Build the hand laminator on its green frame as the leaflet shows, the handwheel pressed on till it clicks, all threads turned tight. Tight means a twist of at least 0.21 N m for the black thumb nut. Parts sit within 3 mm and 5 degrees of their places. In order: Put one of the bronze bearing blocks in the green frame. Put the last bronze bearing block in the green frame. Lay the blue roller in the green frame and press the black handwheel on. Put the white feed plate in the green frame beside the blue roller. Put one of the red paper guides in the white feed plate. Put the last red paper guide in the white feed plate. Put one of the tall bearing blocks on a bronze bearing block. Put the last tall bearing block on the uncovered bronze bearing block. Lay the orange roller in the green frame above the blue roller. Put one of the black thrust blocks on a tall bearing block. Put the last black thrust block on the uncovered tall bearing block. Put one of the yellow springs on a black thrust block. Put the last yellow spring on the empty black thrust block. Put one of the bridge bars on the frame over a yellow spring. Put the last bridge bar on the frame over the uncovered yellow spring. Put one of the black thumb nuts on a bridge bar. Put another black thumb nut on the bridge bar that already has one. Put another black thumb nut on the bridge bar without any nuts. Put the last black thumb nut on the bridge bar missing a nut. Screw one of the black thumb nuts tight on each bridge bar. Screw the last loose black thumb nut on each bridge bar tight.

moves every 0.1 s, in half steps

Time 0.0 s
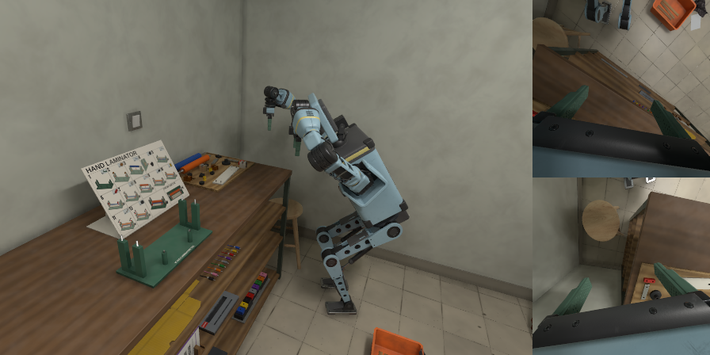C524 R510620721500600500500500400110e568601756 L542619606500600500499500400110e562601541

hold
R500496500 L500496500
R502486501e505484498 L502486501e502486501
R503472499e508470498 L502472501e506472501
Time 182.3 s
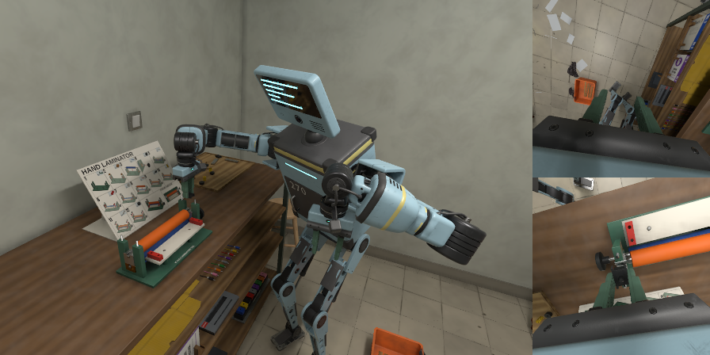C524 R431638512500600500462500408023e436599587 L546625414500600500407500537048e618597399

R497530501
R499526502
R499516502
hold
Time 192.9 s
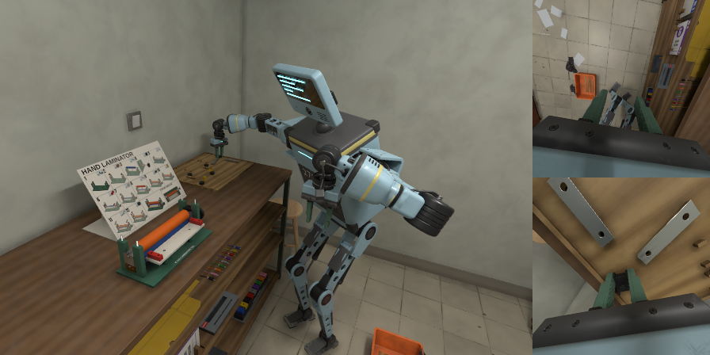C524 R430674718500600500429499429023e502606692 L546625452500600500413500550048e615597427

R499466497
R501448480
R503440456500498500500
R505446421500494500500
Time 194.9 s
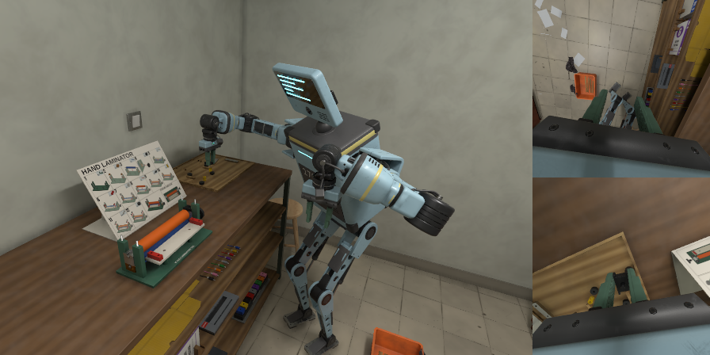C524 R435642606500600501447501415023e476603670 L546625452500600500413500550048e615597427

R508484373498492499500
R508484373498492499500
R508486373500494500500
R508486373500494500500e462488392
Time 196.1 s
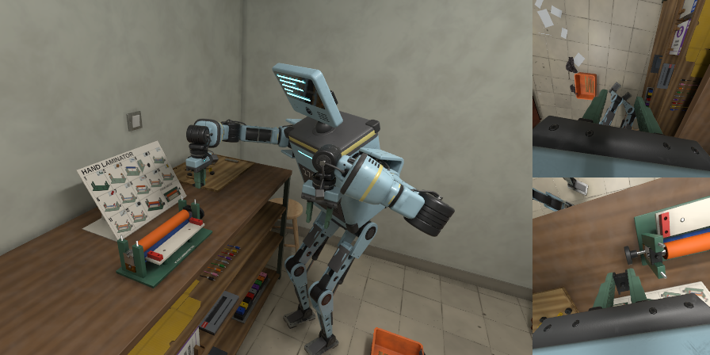C524 R439635528501600501461501408023e461597599 L546625452500600500413500550048e615597427

R501498460
R500498479
hold
hold
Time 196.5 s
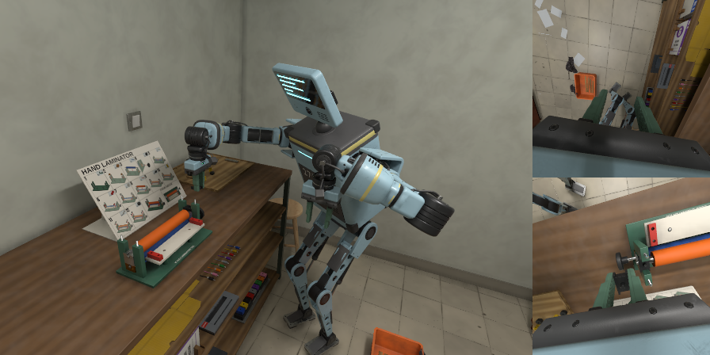C524 R439634522500600500461501408023e463596593 L546625452500600500413500550048e615597427

R499500502500498500500
hold
R500502500500500500500
hold
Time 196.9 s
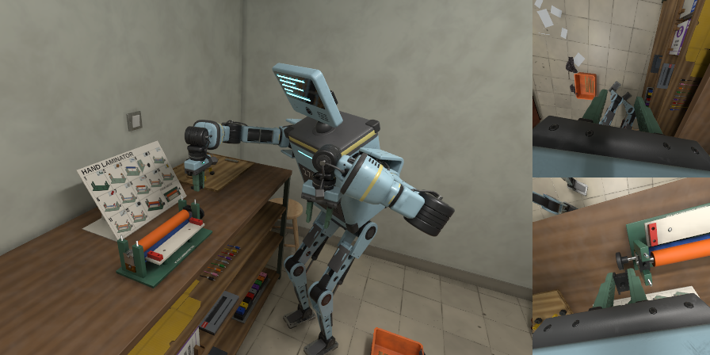C524 R439634522500600500462500408023e463596593 L546625452500600500413500550048e615597427

B504503500
B509507500
B516513500
B523518500
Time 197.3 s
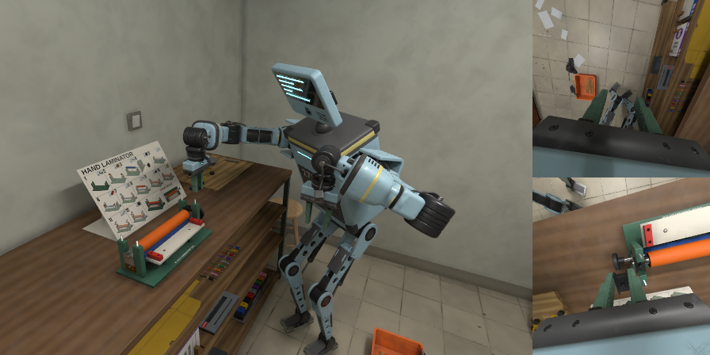C524 R438634518500600500462500408023e461596589 L545625448500600500413500550048e613597423

B529523500
B534527501
R498500499 B538530501
B541533500
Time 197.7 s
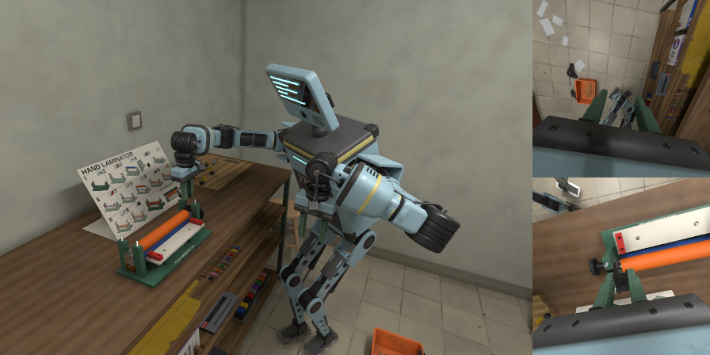C524 R431634501500600500462500408023e454596572 L538625431500600500413500550048e607597406

B544535500
B546536500
B547537501
B546536501
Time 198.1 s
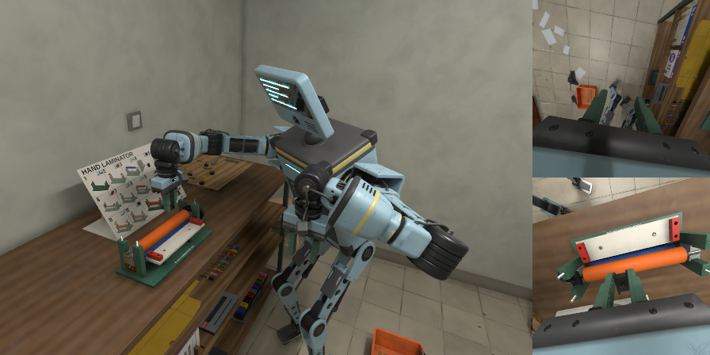C524 R422635477500600500462500408023e445596549 L529625407500600500413500549048e598597383

B545535500
B542533500
B539531500
B535528501
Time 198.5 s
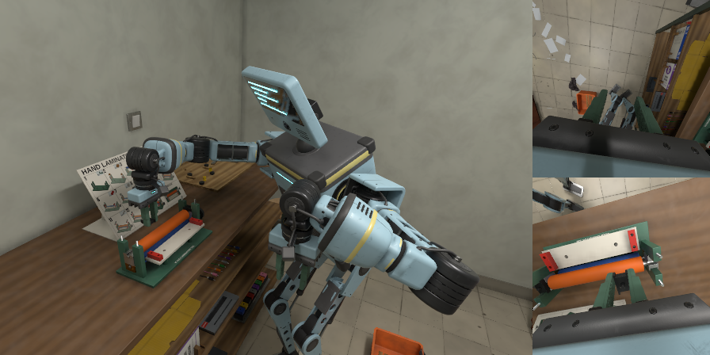C524 R413635455500600501462501408023e437596527 L520625385500600500413500549048e589597361

B530524500
B525520500
B519515500
B512510501
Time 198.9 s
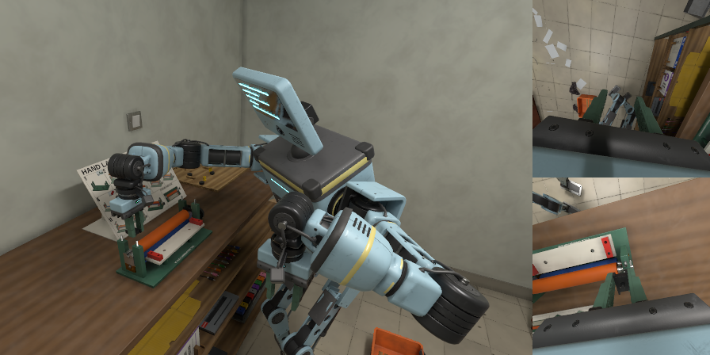C524 R408635441500600501462501408023e431596513 L515625372500600500413500549048e584597348

B505504500
hold
hold
hold
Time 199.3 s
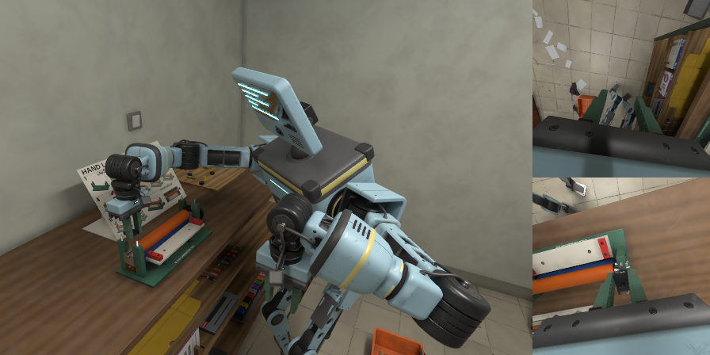C524 R408634441500600500462500408023e431596512 L515625371500600500413500549048e584597346

hold
hold
hold
hold
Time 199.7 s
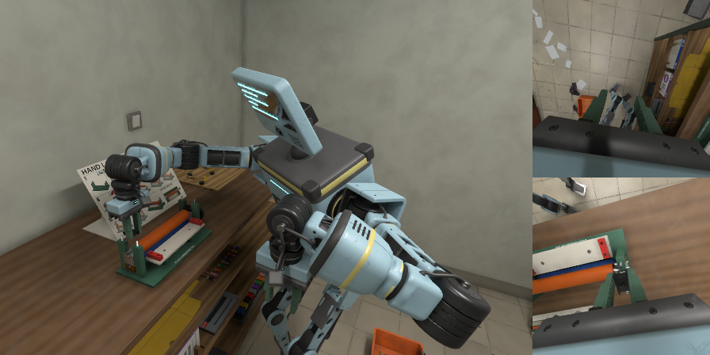C524 R407635440500600500462500408023e431596512 L515625370500600500413500549048e584597346

R495508502
R489516503
R486526504
R487530502
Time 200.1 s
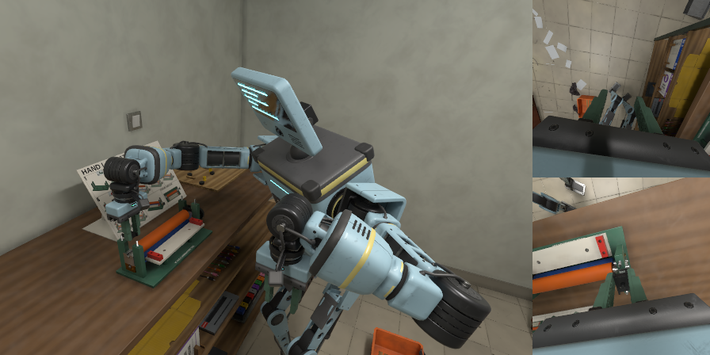C524 R406638441500600500462500408023e430597512 L515625370500600500413500549048e584597346

R493528501
R498520499
hold
R502504501
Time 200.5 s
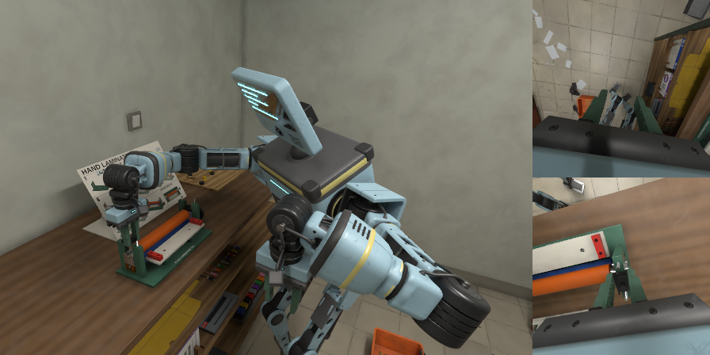C524 R405642441500600500462501408023e430600512 L515625370500600500413500549048e584597346

hold
R500500500
hold
R500502500500502500500
R500506500
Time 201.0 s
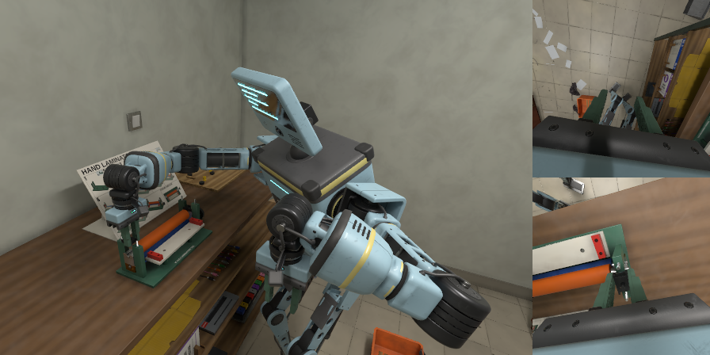C524 R405642441500600500461500408023e430600512 L515625370500600500413500549048e584597346

R500508500498502499500
R500508500
R500506500500500500500
hold
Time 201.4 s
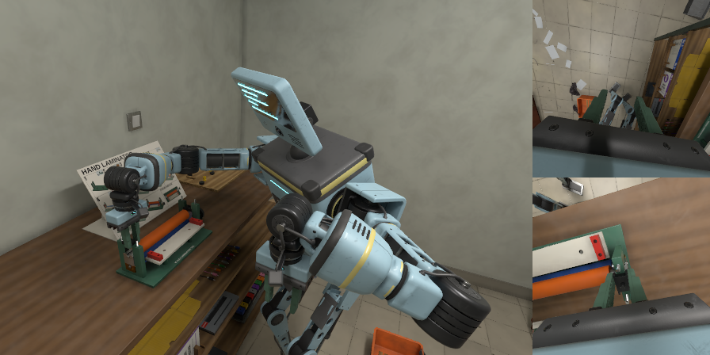C524 R405644441500600500461500408023e430601513 L515625371500600500413500549048e584597346

R500500500
hold
R500502500
R500512500
R502524501
